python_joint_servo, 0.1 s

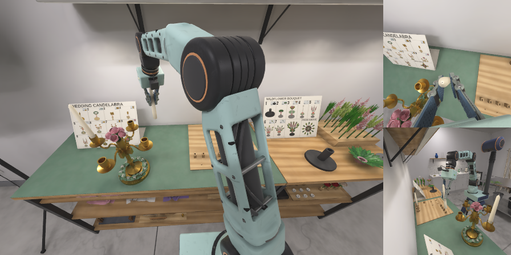R joints -26 25 2 70 0 61 2, 601 306 359, 34 20 -92, 44 -90 -3, 18. Torso joints 390. Base. Camera 5 131 676, 76 -3 -64, -4 -100 0
arm.servo_j([-0.462, 0.442, 0.036, 1.227, -0.003, 1.065, 0.037])
arm.gripper.move(0.018)
torso.move(0.390)
base.move(0.000, 0.000, 0.000)

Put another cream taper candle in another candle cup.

arm.servo_j([-0.523, 0.466, 0.064, 1.139, -0.020, 1.129, 0.046])
arm.gripper.move(0.008)
